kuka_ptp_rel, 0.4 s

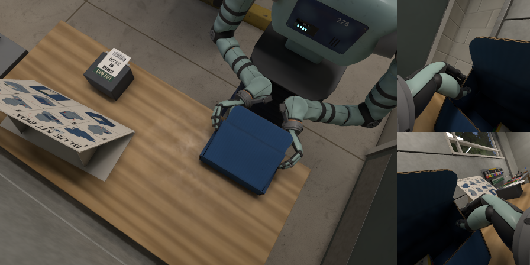R joints 9 15 -51 117 -48 -94 171, 429 -100 951, 95 25 -19, 30 -90 31, 3, tips 11 32 104, 19 50 107, 4 45 107. L joints 9 18 -51 118 -47 -94 171, 429 107 952, 95 -25 -19, -31 -90 -31, 3, tips 12 -32 104, 18 -50 106, 3 -45 107. Torso joints 271. Base. Camera 704 -40 1732, -27 -13 -95, -54 84 4

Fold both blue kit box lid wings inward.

R: PTP_REL {A1 -2.62, A2 -1.80, A3 1.27, A4 1.59, A5 -3.02, A6 3.03, A7 -3.15}
R: GRIP(22.2)
R: SET_thumb({thumb_x 1.2, thumb_y -11.4, thumb_z 0.3})
R: SET_index({index_x -0.7, index_y 11.9, index_z -2.5})
R: SET_middle({middle_x 0.0, middle_y 12.6, middle_z -0.5})
L: PTP_REL {A1 -3.05, A2 -2.05, A3 1.83, A4 1.64, A5 -3.45, A6 3.86, A7 -3.69}
L: GRIP(23.1)
L: SET_thumb({thumb_x 0.4, thumb_y 13.8, thumb_z 0.4})
L: SET_index({index_x -0.1, index_y -13.1, index_z -0.5})
L: SET_middle({middle_x -0.1, middle_y -12.4, middle_z -0.8})
